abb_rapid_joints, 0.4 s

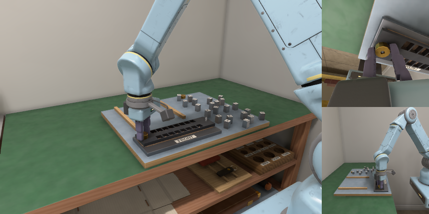R joints -11 31 13 118 -22 37 -9, 472 164 59, 0 0 -100, 55 -84 0, 25. Torso joints 525. Camera -37 391 363, 81 -46 -37, -50 -87 0
MoveAbsJ [-11.5,31.1,13.1,117.7,-22.3,37.4,-9.4], vmax, fine, tool0;
g_MoveTo 24.7;
Set_torso [525.0];

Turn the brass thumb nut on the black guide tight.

MoveAbsJ [-21.1,31.5,0.5,115.5,-10.7,38.2,30.4], vmax, fine, tool0;
g_MoveTo 14.8;
